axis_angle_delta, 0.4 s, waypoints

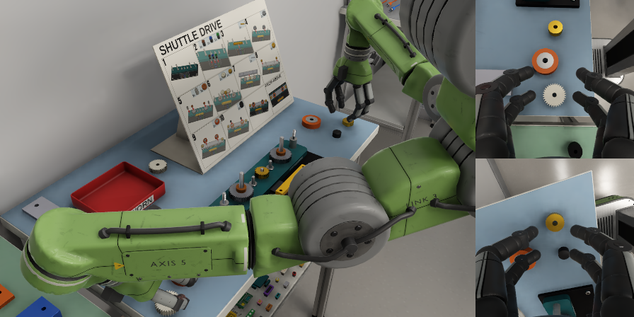R 384 -374 932, 0 0 -100, -97 26 0, 40, tips 18 -28 146, 18 28 147, -18 28 147, -18 -28 147. L 389 305 942, 0 -61 -80, -100 0 0, 53, tips 18 34 146, 18 -35 147, -18 -34 147, -18 34 146. Base. Camera 37 637 1530, 45 -67 -59, -82 -57 2

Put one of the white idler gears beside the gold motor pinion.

right position: 0.0 0.0 0.0; rotation: 1.00 -0.02 0.03 0.1; gripper: 4.0; thumb: 0.0 0.0 0.0; index: 0.0 0.0 0.0; middle: 0.0 0.0 0.0; ring: 0.0 0.1 0.0
left position: 0.0 -0.1 -3.7; gripper: 5.4; thumb: 0.0 0.0 0.0; index: 0.0 0.1 0.0; middle: 0.0 0.0 0.0; ring: 0.0 0.1 0.0
base: 0.0 0.0 0.0
